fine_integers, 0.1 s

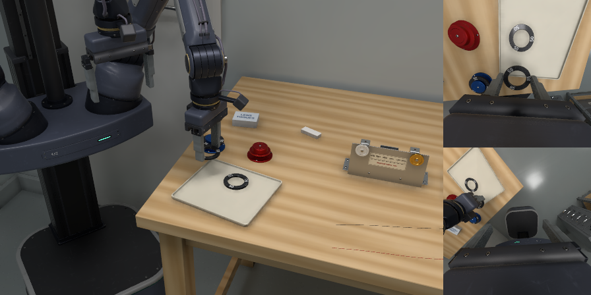R 444 37 268, 0 0 -100, 0 -100 0, 110. L 475 215 71, 0 0 -100, 44 -90 0, 59. Camera 1317 -276 705, -71 45 -54, 54 84 -2
44371,3728,26820,31407,11,-44,11000,47505,21541,7094,30593,7049,35,5880

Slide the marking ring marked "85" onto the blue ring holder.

44365,3723,26830,31410,11,-20,11000,43308,24737,7432,30613,7058,-52,5089
